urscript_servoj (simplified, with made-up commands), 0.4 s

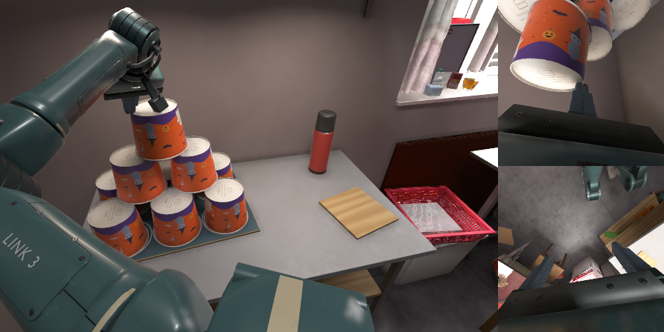R joints -7 128 28 125 -49 81 -136, 317 -269 1006, 0 0 -100, 0 100 0, 110. L joints 117 79 -98 85 -121 89 -129, 477 629 1023, 34 53 -77, -78 61 8, 0. Torso joints 276. Base. Camera 7 215 1259, 79 23 -57, 28 -96 0
right: servoj([-0.1256, 2.2395, 0.4811, 2.1885, -0.8579, 1.4160, -2.3717])
right: rq_move(0)
left: servoj([2.0424, 1.3720, -1.7066, 1.4783, -2.1111, 1.5615, -2.2546])
left: rq_move(255)
set_torso([0.276])
set_base([0.000, 0.000, 0.0000])

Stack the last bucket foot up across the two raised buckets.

right: servoj([-0.1275, 2.2414, 0.4820, 2.1876, -0.8574, 1.4155, -2.3716])
left: servoj([2.0230, 1.3815, -1.7132, 1.4876, -2.1171, 1.5374, -2.2420])
left: rq_move(249)
set_base([0.000, 0.000, 0.0004])
